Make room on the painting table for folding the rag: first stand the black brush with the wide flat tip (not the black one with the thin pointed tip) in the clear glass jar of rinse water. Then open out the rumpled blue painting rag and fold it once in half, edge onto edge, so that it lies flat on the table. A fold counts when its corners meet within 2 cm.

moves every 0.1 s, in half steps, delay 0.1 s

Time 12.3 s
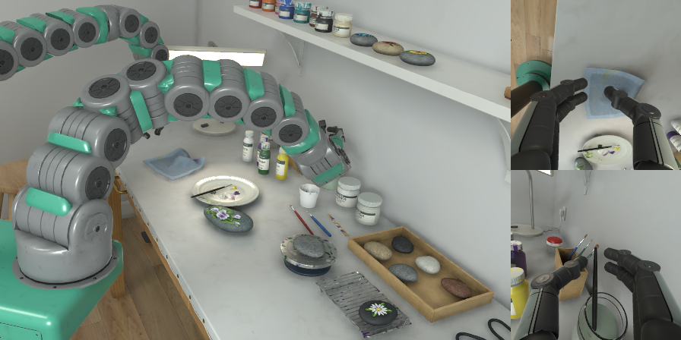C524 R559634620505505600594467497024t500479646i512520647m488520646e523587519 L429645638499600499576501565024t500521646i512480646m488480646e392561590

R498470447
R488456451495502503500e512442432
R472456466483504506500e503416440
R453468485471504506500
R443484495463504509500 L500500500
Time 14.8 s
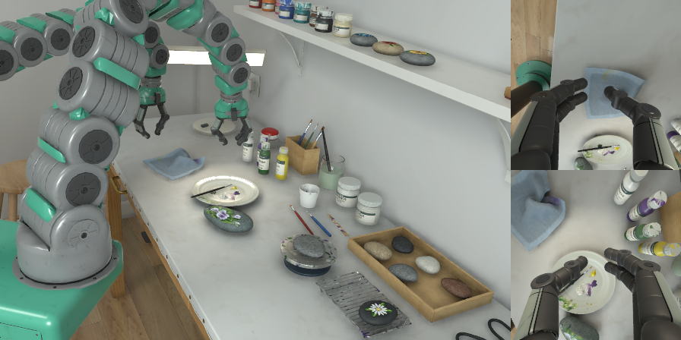C524 R490638611504595530596488526024t500479646i512520647m488520646e455534550 L430645638499600499576501565024t500521646i512480646m488480646e392561590

R406536504480468494500
R407538506480468494500
R407538506480466494500 L500510500
R406538504478466495500 L500524500
R417536502481472495500 L500534500
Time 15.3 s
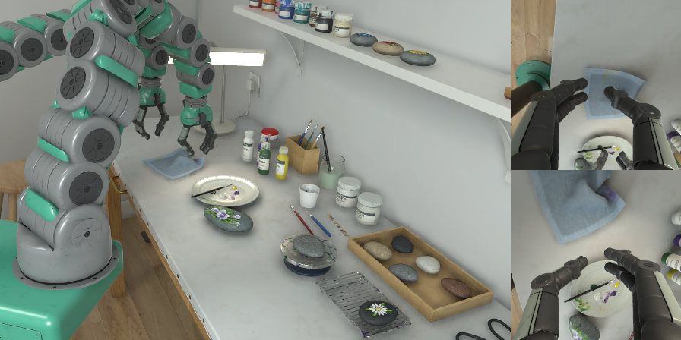C524 R466648611504599513583490555024t500479646i512520647m488520646e438541558 L430647638499600499576501565024t500521646i512480646m488480646e392562590

R429530504485476495500e456536513 L500534500
R453520501490484499500 L500524500
R477510500496492500500 L501512502
hold
hold
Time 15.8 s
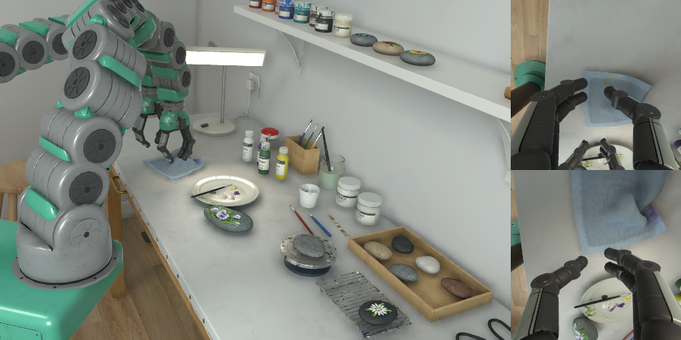C524 R452653612505600504573494568024t500479646i512520647m488520646e428548561 L429653638499600499576501565024t500521646i512480646m488480646e393565591

hold
R501502502 L502504499
R499524503 L503526498
R499546506500502500500e510520520 L504550495501502502500
R499552506 L502556496
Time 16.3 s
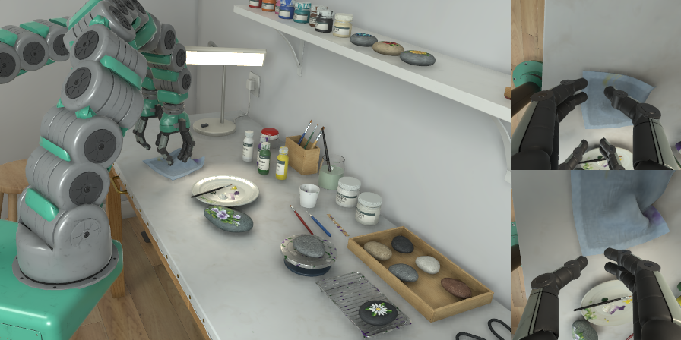C524 R453657612505600504573494568024t500479646i512520647m488520646e428549562 L430656638499600499576501564024t500521646i512480646m488480646e393566591

R498548501 L501550497
R499536498 L500538500
R500526500 L500528500
R501514502 L500514500
Lt500501500
